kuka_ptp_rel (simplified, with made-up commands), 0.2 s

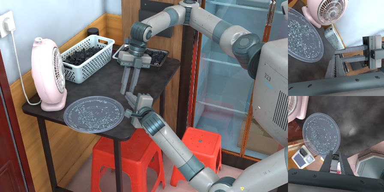R joints 55 89 -50 124 88 -75 125, 485 -474 108, 31 13 -94, -95 3 -31, 27. L joints 41 -14 -59 83 65 -37 41, 487 -445 104, 2 -99 -13, -30 -13 94, 3. Torso joints 564. Camera 905 760 993, -31 -76 -57, -93 37 0

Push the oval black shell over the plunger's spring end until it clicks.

R: PTP_REL {A1 -0.07, A2 0.06, A3 -0.02, A4 -0.16, A5 0.04, A6 0.09, A7 -0.21}
R: GRIP(0.1)
L: GRIP(5.8)
